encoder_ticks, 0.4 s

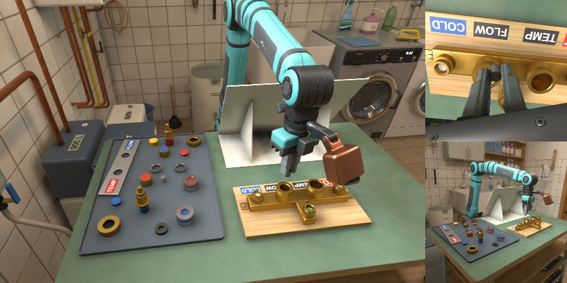R joints -3 6 94 0 80 -17, 719 30 945, 0 0 -100, -34 94 0, 15. Base. Camera 1201 -222 1392, -81 10 -58, 12 99 0
2018,2118,3120,2045,2953,1851,15,0,0,2048

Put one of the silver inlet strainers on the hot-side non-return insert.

1917,2151,3079,2049,2958,1945,11,0,0,2048
